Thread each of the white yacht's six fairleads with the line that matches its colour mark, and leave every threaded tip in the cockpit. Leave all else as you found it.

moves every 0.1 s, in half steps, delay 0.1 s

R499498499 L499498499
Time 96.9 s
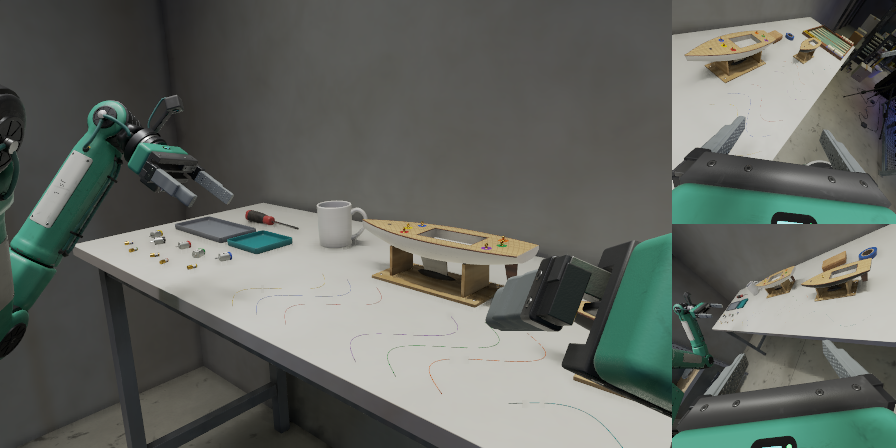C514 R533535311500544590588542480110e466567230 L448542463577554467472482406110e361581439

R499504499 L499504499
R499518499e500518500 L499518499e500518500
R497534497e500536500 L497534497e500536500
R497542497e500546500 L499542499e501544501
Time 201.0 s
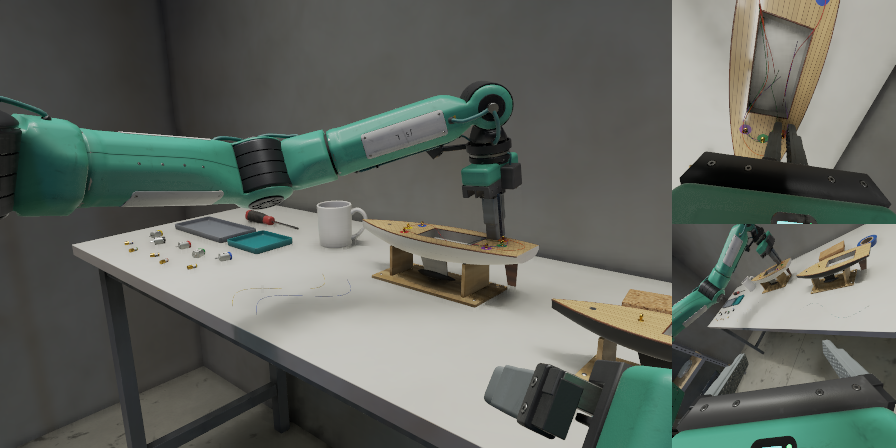C514 R533546311500544590588542480110e466578229 L565564464513599506568487572008e467531462

hold
L499498499500500500497
hold
hold
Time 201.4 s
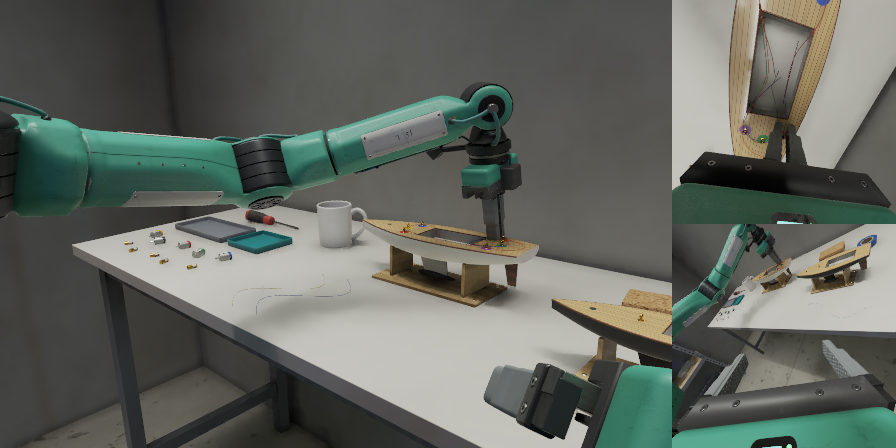C514 R533546311500544590588542480110e466578229 L565564464512599505568488572001e467531462

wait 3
L496496499
L489492506
L480488514
L467488521503502497500
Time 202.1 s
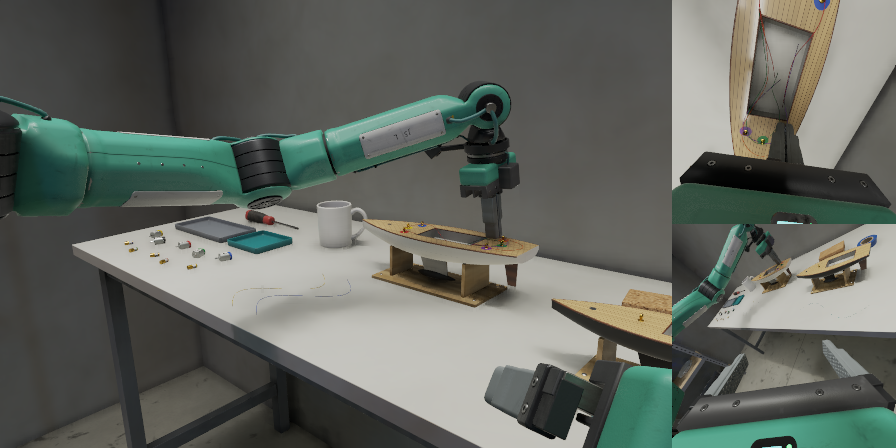C514 R533546311500544590588542480110e466578229 L564564465513599505568487572001e466531463

L459490524506504494500
L450494524509506492500
L446500522509508489500
L455510519507506490500
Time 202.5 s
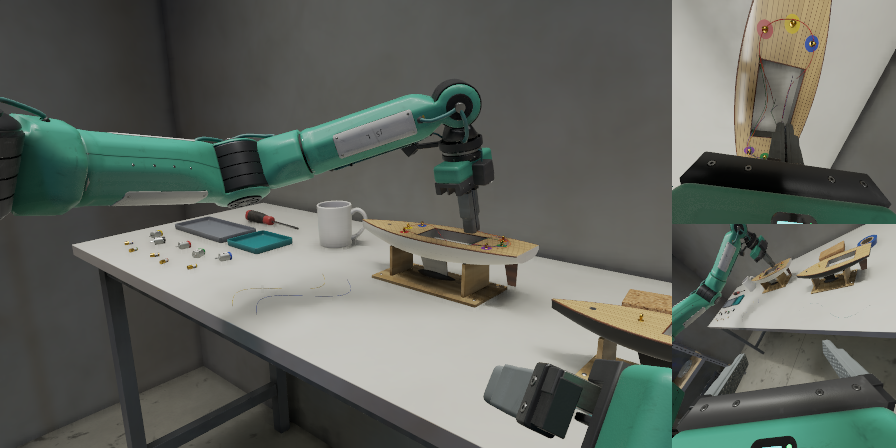C514 R533546311500544590588542480110e466578229 L555562470518598510570481569001e457531470

L466516517504504496500
L479520513501502499500
L486520511
L491512506
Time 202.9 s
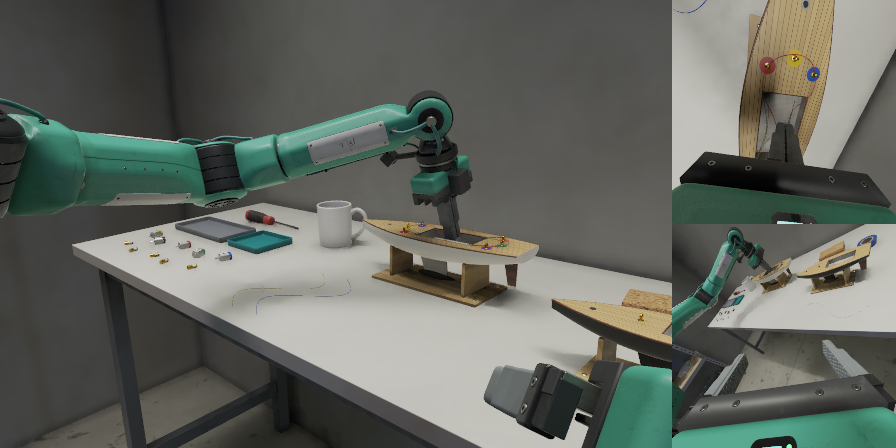C514 R533546311500544590588542480110e466578229 L549567474521597512571476567001e446533477

hold
L497496497
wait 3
L499498499500500500508
hold
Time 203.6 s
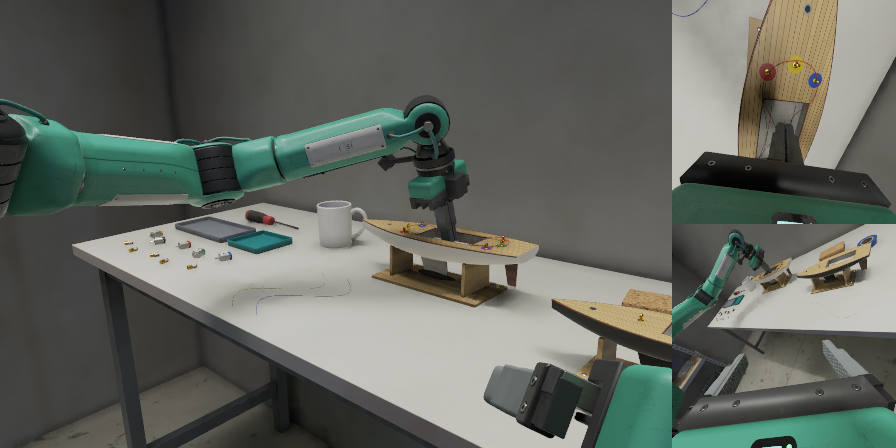C514 R533546311500544590588542480110e466578229 L548568475521597511571477567001e445533477

hold
hold
L496482499
L496456499503502500500
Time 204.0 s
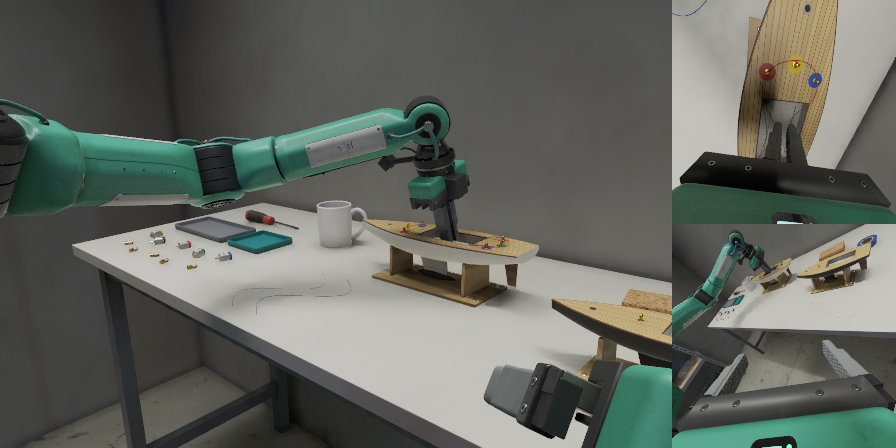C514 R533546311500544590588542480110e466578229 L548568475521597511571477567008e445533477

L477446497507520501500
L445458493517552503500
L418476494525576506500
L408488492528584509500
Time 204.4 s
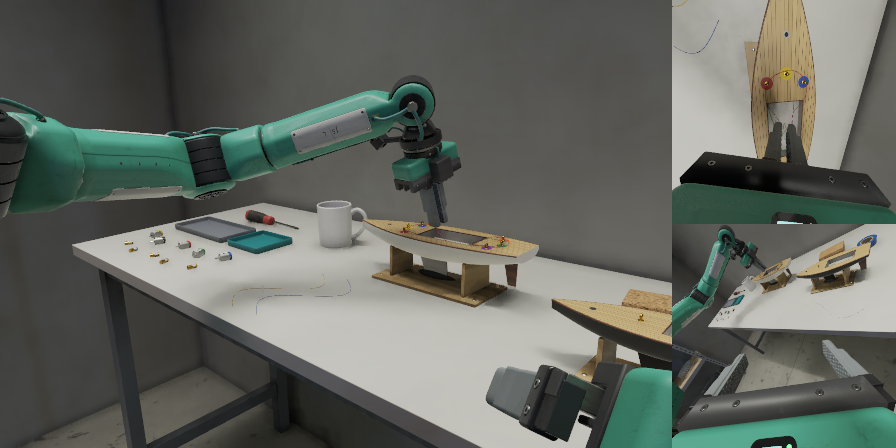C514 R533546311500544590588542480110e466578229 L541559474523596514585473544008e440529480

L407494491528586512492
L408498489530588513500
L410498491531586514500
L408500492532586516500
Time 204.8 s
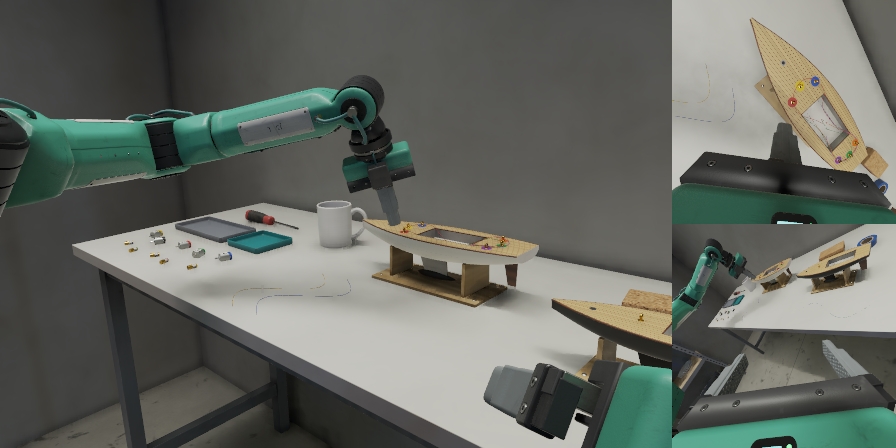C514 R533546311500544590588542480110e466578229 L522558473527594520595477478000e420522488

L410502494530584519500
L412508494527584521500
L414512495524586524510
L415518497521586527509e425454495
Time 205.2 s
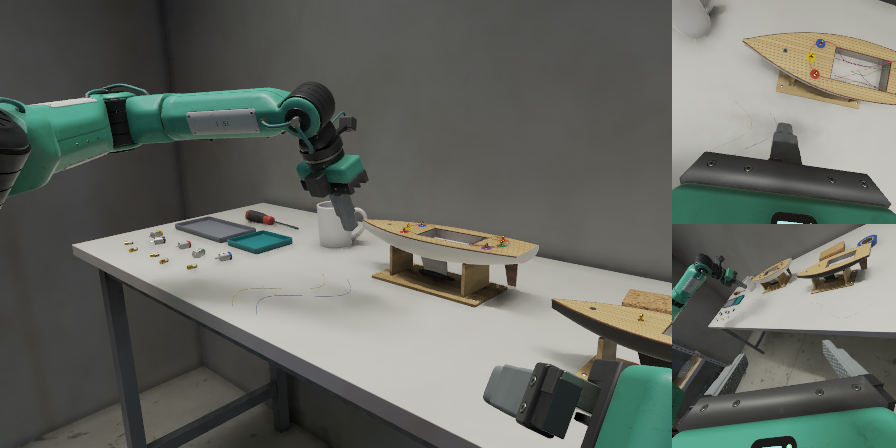C514 R533546311500544590588542480110e466577229 L503560472528593523564500423000e400509490

L417522498517586528500
L419528501514586528500
L421532502511586528500
L422534504507588530500
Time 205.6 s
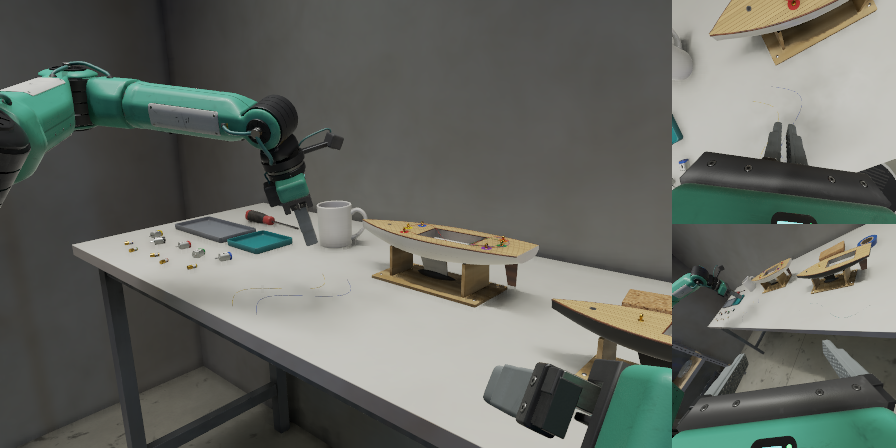C514 R533546311500544590588542480110e466577229 L487565472524595519512517402008e385499488

L422534504504590530500
L424534502504590527500
L424534502501588524500e468474484
L422536504497590523500e466482486
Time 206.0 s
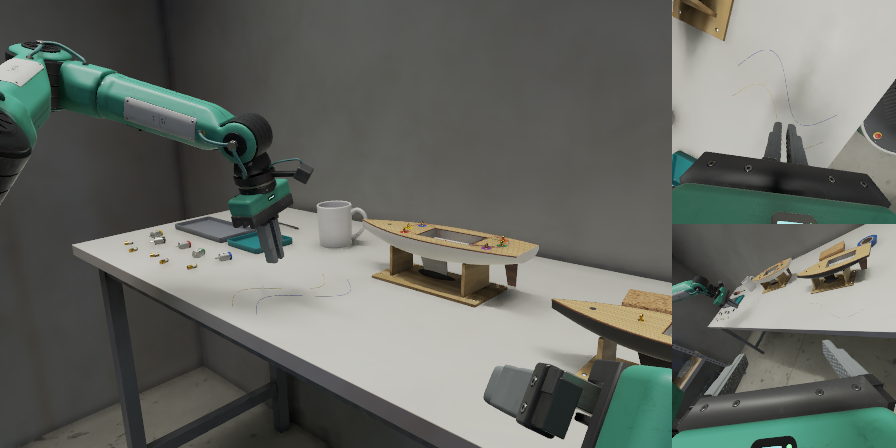C514 R533546311500544590588542480110e466577229 L469573473513599511439516422008e375489484

L425534504496588521500
L426532502494586517500
L441526500494570514500
L459516501496546510500
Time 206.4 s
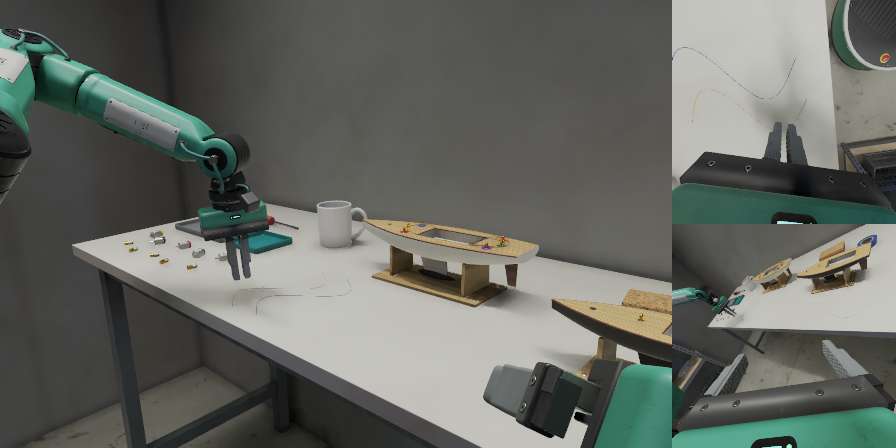C514 R533546311500544590588542480110e466577229 L453581475503600502404504473008e368485481

L479506501497526506500
L492500500
hold
hold
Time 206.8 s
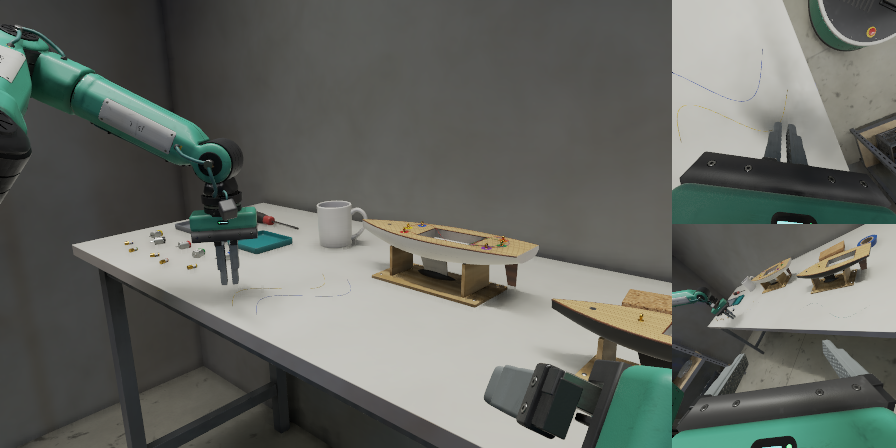C514 R533546311500544590588542480110e466577229 L450583475500600500401500490008e367483480

hold
L502508487500502500500
L506516477500504500500
L506518477501506499500
L504516482
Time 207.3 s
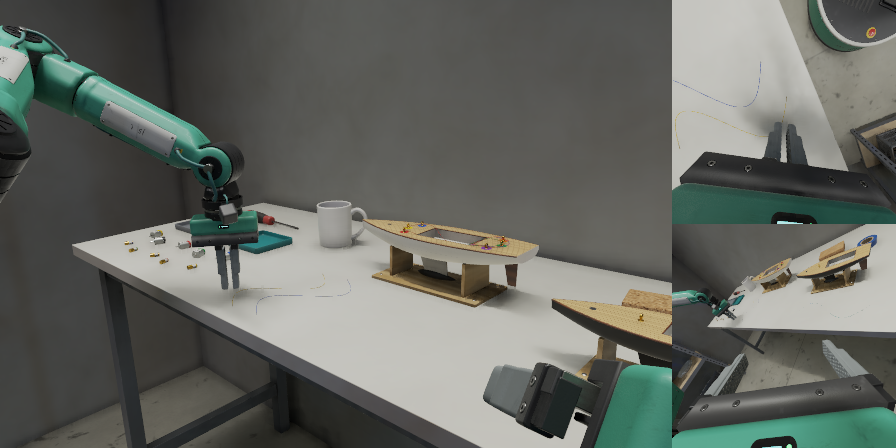C514 R533546311500544590588542480110e466577229 L450585473500600500400500491008e369484481

L501514490
L501512496
hold
L499500499
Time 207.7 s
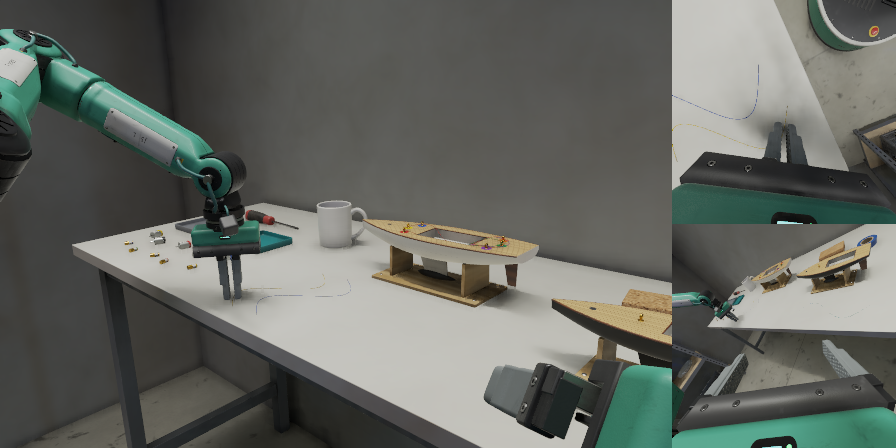C514 R533546311500544590588542480110e466577229 L451588470500600501400500493008e371485482

hold
hold
L499500499
hold
L499502499
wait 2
L499500499500500500497
hold
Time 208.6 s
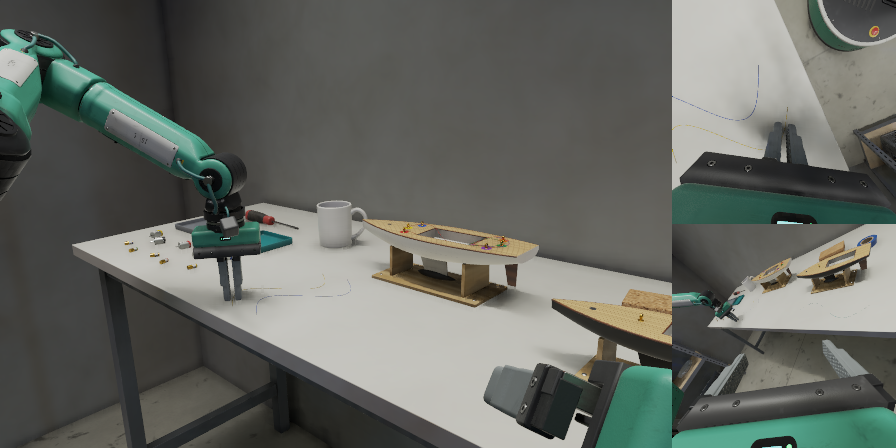C514 R533546311500544590588542480110e466577229 L451589470500600501400500493005e371485482

hold
hold
hold
hold
hold
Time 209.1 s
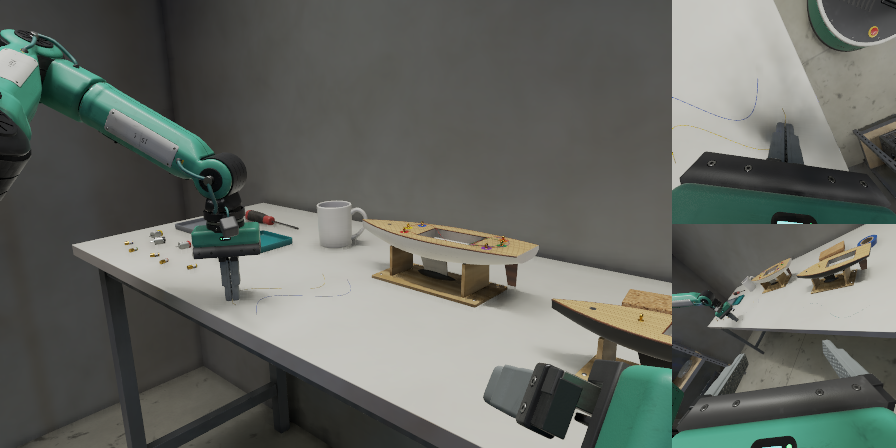C514 R533546311500544590588542480110e466577229 L451589470500600500400500493001e371485482

hold
hold
hold
hold
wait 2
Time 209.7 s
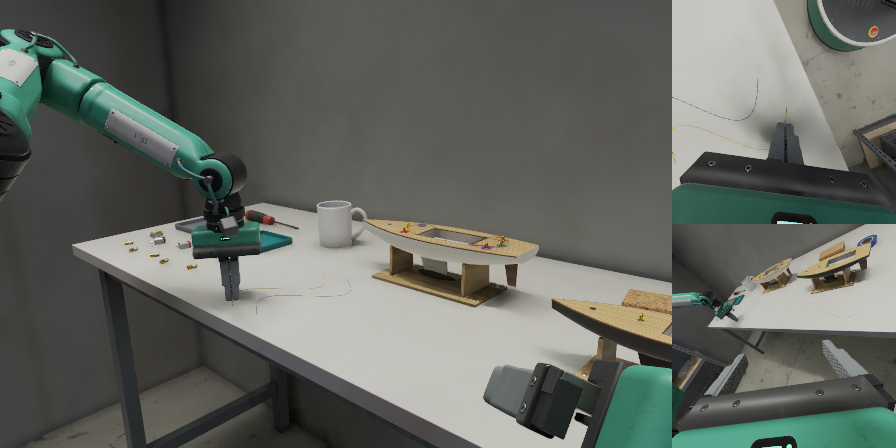C514 R533546311500544590588542480110e466577229 L451589470500600500400500493001e371485482

hold
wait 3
L500496500
L504478501500498497500
L508456506503490497500e486498494
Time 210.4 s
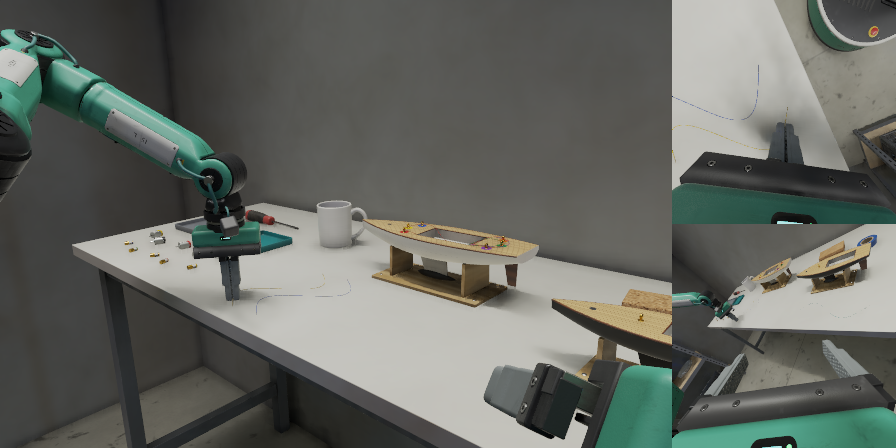C514 R533546311500544590588542480110e466577229 L452588470500600500400500493001e371485482

L524436516506476494500e487502496
L541422527509462492500e494504500
L549416533509454489500e503506503
L551412534509452486500
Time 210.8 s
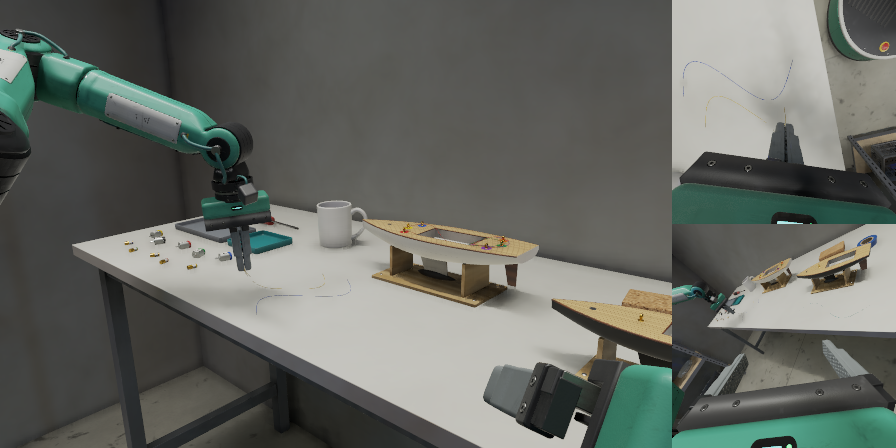C514 R533546311500544590588542480110e466578229 L458574475505600505404506472001e368485481

L551412534509452486500
L551412534509452486500
L549414533507452484500
L545412531507452482500e520518511
